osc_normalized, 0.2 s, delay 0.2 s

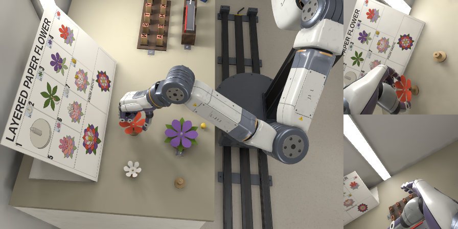R 458 -1 260, 37 70 -61, 77 -59 -22, 96, tips 15 -12 123, 21 106 124, 4 106 125, -13 107 122, -28 104 102. L 553 449 61, 13 34 -93, -94 34 -1, 38, tips 15 -10 124, 15 -83 125, 6 -44 72, -10 -40 65, -22 -39 59. Camera 446 832 856, 0 -46 -89, -100 -7 4

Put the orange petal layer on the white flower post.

[0.000, 0.000, 0.000, 0.000, 0.000, 0.000, -1.00, 0.000, 0.000, 0.000, 0.000, 0.000, 0.000, 0.000, 0.000, 0.000, 0.000, 0.000, 0.000, 0.000, 0.000, 0.000, -0.166, 0.022, 0.034, -0.003, -0.008, -0.214, 0.23, 0.000, 0.000, 0.000, 0.000, 0.000, 0.000, 0.000, 0.000, 0.000, 0.000, 0.000, 0.000, 0.000, 0.000, 0.000]
